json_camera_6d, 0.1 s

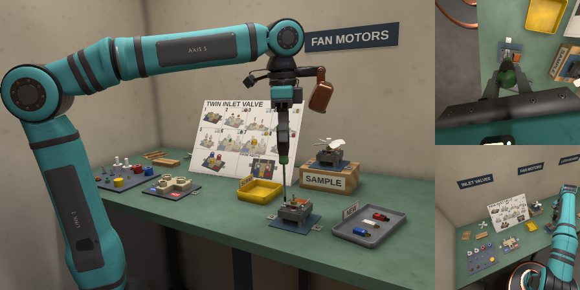R 162 -24 802, 7 97 24, 26 -25 93, 31. Camera 411, -7 -97 -24
{"arm": {"position": [0.162, -0.024, 0.802], "rotation": [-0.963, 0.002, 0.270, 0.261, -0.248, 0.933], "gripper": 0.031}}

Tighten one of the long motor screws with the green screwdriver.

{"arm": {"position": [0.161, -0.024, 0.802], "rotation": [-0.945, 0.140, -0.294, -0.319, -0.205, 0.925], "gripper": 0.022}}
